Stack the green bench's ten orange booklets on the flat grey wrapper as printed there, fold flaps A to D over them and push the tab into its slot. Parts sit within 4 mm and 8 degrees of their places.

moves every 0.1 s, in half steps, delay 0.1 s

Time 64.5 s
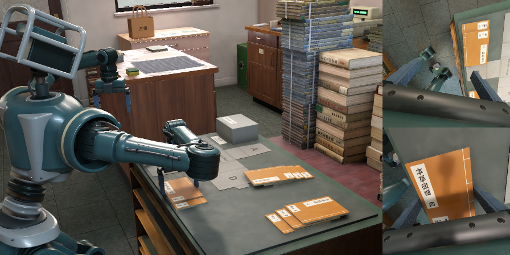C520 R486681582500600500593500536108e506623510 L421631655500600500600500495110e356594687

hold
hold
hold
R502486500
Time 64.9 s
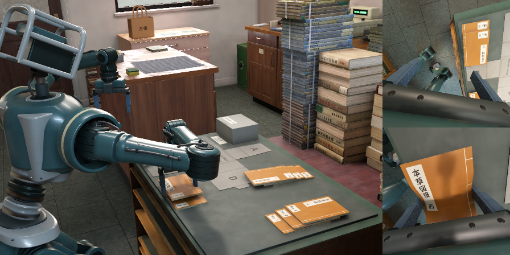C520 R486681582500600500593500536103e506623510 L421631655500600500600500495110e356594687

R506474499
R527468486
R555470472
R579480460
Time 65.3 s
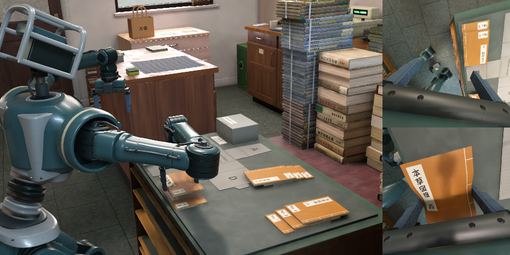C520 R490675580500600500593500536103e505620505 L421631655500600500600500495110e356594687

R593496452
R597502448500498500500
R599502451
R599502451
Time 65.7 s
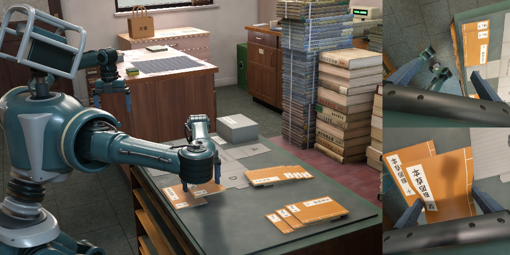C520 R509674570500600500593500537103e500618494 L421631655500600500600500495110e355594687

R599504451
R592506454
R579510460
R553516472e500494498
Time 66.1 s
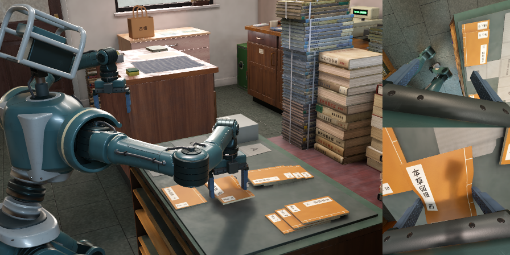C520 R530675559500600500593500537103e498618491 L421631655500600500600500495110e355594687

R527520486
hold
R500506500
hold
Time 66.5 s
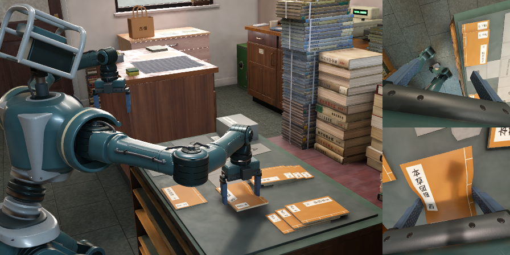C520 R535678556500600500593500537103e499617491 L421631655500600500600500495110e355594687

R500500500
R500500500
R500506500
R500514500
R500518500
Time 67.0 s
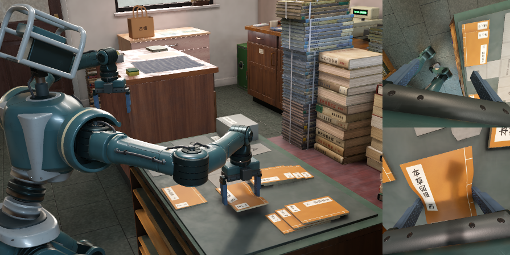C520 R535679556500600500593500537103e499617491 L421631655500600500600500495110e356594687

R500516500500498500507
R500508500
hold
R500500500
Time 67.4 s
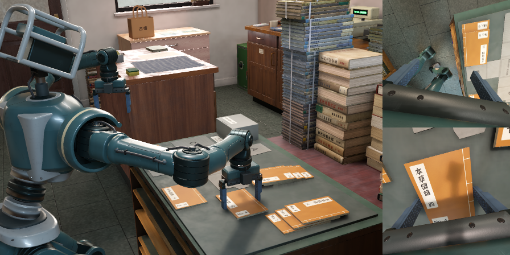C520 R535682556500600500593500538110e499618492 L421631655500600500600500495110e356594687

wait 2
R500490500
R496478501
R478468509
R455466517
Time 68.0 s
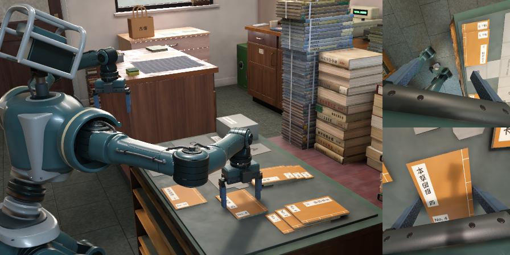C520 R534679557500600500593500537110e498617491 L421631655500600500600500495110e356594687

R431476526500502500500
R414492533
R405502536
R403502535
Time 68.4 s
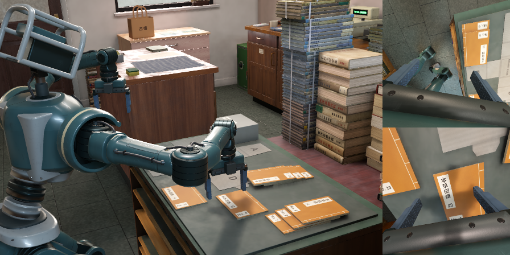C520 R519675563501600500593499537110e498617491 L421631655500600500600500495110e356594687

R404500533500502502500
R406500534
R414502533
R427504529e517502533
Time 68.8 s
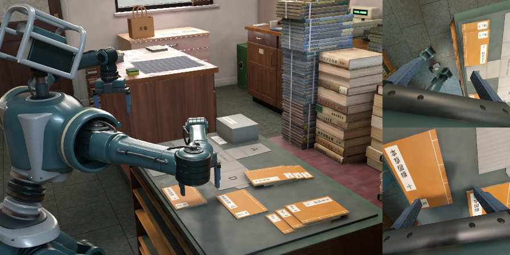C520 R498675570500600500593500536110e501619496 L421631655500600500600500495110e356594687

R449508518
R472512510
R489510504
hold
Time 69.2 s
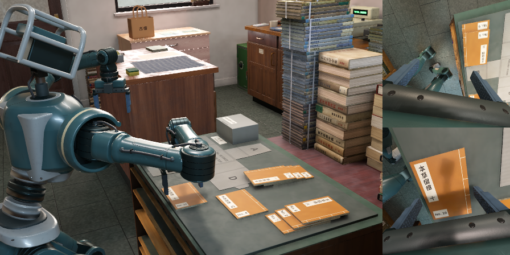C520 R489677574500600500593500536110e503619501 L421631655500600500600500495110e356594687

hold
R500506500
R500514500
R502518500
